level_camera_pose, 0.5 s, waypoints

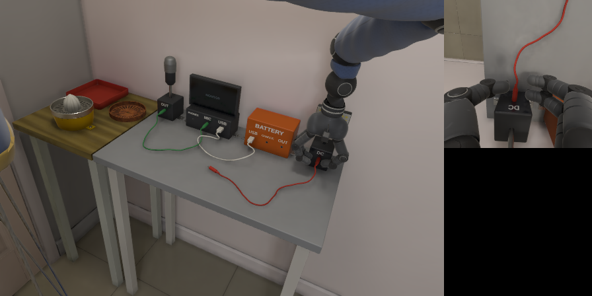R 333 568 773, 0 100 1, -92 0 40, 28, tips 0 -26 158, 15 24 160, -15 25 160. Base. Camera 1415, 5 57 82, 100 -8 0
R583642443500600501408500540028t500500500i500500500m500500500 B500500500

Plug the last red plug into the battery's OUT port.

R571636438500600501403499523028t500500501m500499500
